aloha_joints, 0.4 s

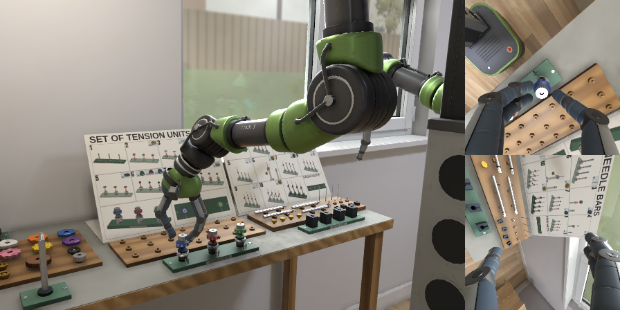R joints 5 -15 124 -5 -104 -5, 457 -266 256, 69 -8 -72, 72 4 69, 126, tips 0 -75 146, 12 74 147, -12 74 147. L joints 11 -17 97 -30 -51 -130, 382 320 78, 0 -1 -100, 67 74 0, 29, tips 0 24 145, 12 -22 146, -12 -22 147. Torso joints 814. Base. Camera -420 669 423, 84 -50 -19, -51 -86 2
[0.186, -0.295, 1.698, -0.520, -0.886, -2.263, 0.23, 0.000, 0.024, 0.145, 0.012, -0.022, 0.146, -0.012, -0.022, 0.147, 0.089, -0.269, 2.159, -0.083, -1.818, -0.084, 1.00, 0.000, -0.075, 0.146, 0.012, 0.074, 0.147, -0.012, 0.074, 0.147, 0.814, 0.000, 0.000, 0.000]

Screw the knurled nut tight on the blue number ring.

[0.186, -0.295, 1.698, -0.520, -0.886, -2.263, 0.55, 0.000, 0.044, 0.146, 0.012, -0.043, 0.146, -0.012, -0.043, 0.147, 0.089, -0.268, 2.159, -0.083, -1.818, -0.084, 1.00, 0.000, -0.075, 0.146, 0.012, 0.074, 0.147, -0.012, 0.074, 0.147, 0.814, 0.000, 0.000, 0.000]
